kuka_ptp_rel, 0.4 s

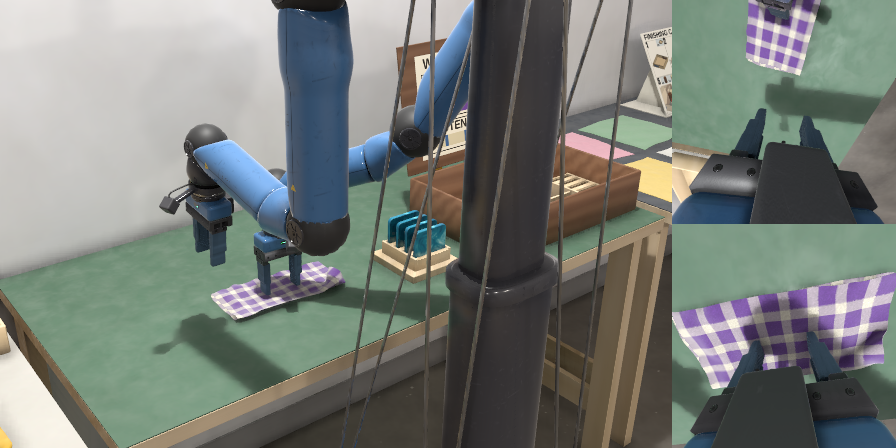R joints -36 23 47 0 -70 39, 449 57 819, 0 0 -100, -4 -100 0, 63. L joints 4 -8 113 0 -100 -94, 404 238 967, 9 0 -100, -100 0 -9, 50. Torso joints 843. Base. Camera -880 863 1678, 74 -53 -42, -59 -81 -1

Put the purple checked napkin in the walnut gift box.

R: PTP_REL {A1 0.04, A2 1.00, A3 -3.03, A4 0.01, A5 2.00, A6 -0.05}
L: PTP_REL {A1 -0.01, A2 0.09, A3 -0.12, A4 0.00, A5 -0.01, A6 0.01}
